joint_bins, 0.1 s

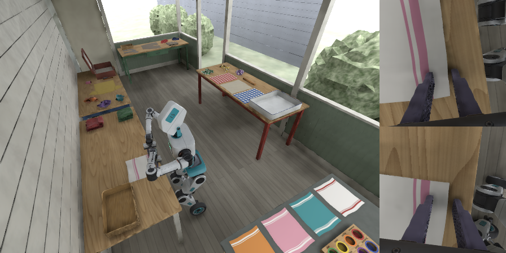R joints 111 54 -122 135 -96 70 -14, 337 -210 14, 8 0 -100, -100 -6 -8, 34. L joints 95 14 -101 117 85 -80 17, 328 6 14, 8 0 -100, -99 -6 -8, 31. Torso joints 285. Base. Camera 295 1222 1506, -21 -74 -64, -95 32 -5

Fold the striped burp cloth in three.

128 127 128 127 128 128 128 46 128 128 128 127 128 128 127 46 128 128 128 128
